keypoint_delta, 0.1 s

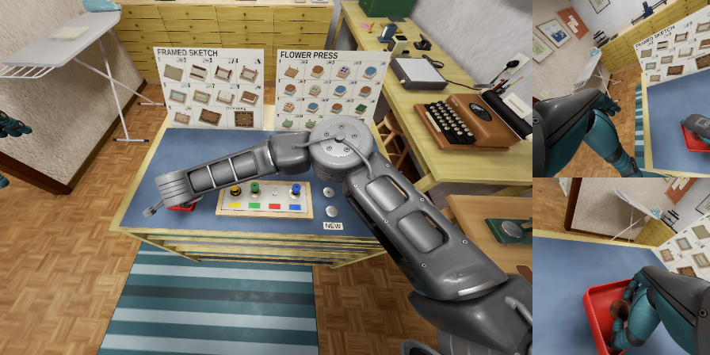R -278 553 273, 0 100 0, -57 0 82, 23, tips 17 20 107, 17 72 108, 6 45 64, -10 42 58. L -412 218 185, 0 100 0, 41 0 -91, 96, tips 15 12 123, 21 -106 124, 4 -106 125, -13 -107 122. Base. Head -24 58. Camera 1431, 0 85 53, 100 0 0

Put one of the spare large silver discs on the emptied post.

R500487500497500504503500496t500501499i500501500m500500506r500499505 B500500500
